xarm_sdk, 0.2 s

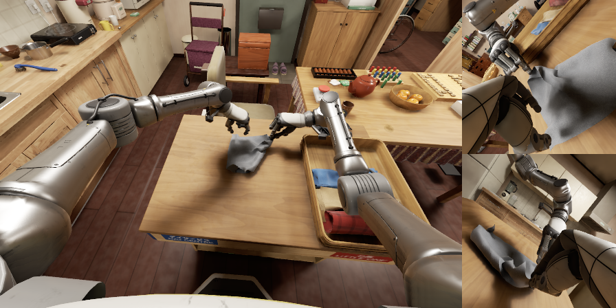R 717 -131 58, 2 52 -85, 4 85 52, 0, tips 16 38 136, 19 49 133, 7 48 68, -12 46 60. L 742 13 47, 17 0 -98, 3 100 0, 27, tips 14 -21 134, 17 -82 137, 6 -47 80, -11 -43 71. Base. Camera 134 5 637, 63 4 -78, 7 -100 0
right.set_servo_cartesian([716.6, -130.6, 58.1, 148.7, -0.2, 177.3])
right.set_gripper_position(0)
right.move_thumb(16.4, 38.3, 135.5)
right.move_index(19.2, 48.8, 133.5)
right.move_middle(6.9, 48.4, 68.0)
right.move_ring(-11.6, 46.2, 60.4)
left.set_servo_cartesian([742.3, 12.6, 46.6, 179.7, 10.0, 178.0])
left.set_gripper_position(218)
left.move_thumb(13.8, -21.4, 133.6)
left.move_index(16.6, -81.7, 136.6)
left.move_middle(6.3, -46.7, 79.9)
left.move_ring(-10.9, -43.0, 71.1)
base.move(0.0, 0.0, 0.0)

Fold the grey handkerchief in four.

right.set_servo_cartesian([716.6, -130.7, 58.1, 148.6, -0.2, 177.3])
right.move_thumb(22.4, 81.3, 113.5)
right.move_index(25.9, 16.1, 111.9)
left.set_servo_cartesian([742.4, 12.6, 46.5, 179.7, 10.0, 178.0])
left.set_gripper_position(200)
left.move_thumb(13.8, -22.4, 133.6)
left.move_index(16.1, -80.4, 135.7)
left.move_middle(6.2, -46.7, 80.0)
left.move_ring(-10.9, -43.0, 71.2)
base.move(0.0, -0.1, 0.0)
